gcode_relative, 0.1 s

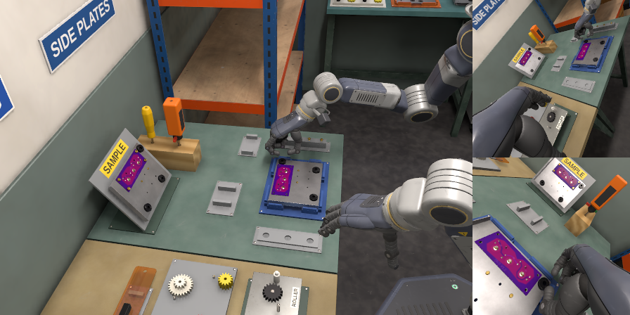R 539 -292 43, 4 7 -100, 100 -2 4, 9, tips 18 30 106, 17 65 108, 6 44 74, -10 40 66, -22 39 59. L 480 221 252, 0 0 -100, -62 78 0, 96, tips 15 12 123, 21 -106 124, 4 -106 125, -13 -107 122, -28 -104 102. Base. Camera 702 708 864, -2 -78 -63, -100 7 -6

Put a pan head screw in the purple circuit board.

T1 G91 G1 X-3.5 Y-20.9 Z0.0 A-0.6 B-0.4 C3.7 S13.0
T1 M100 (thumb) 0.0 1.0 0.0
T1 M100 (index) 0.1 -1.7 0.2
T2 G91 G1 X0.0 Y-0.4 Z0.1
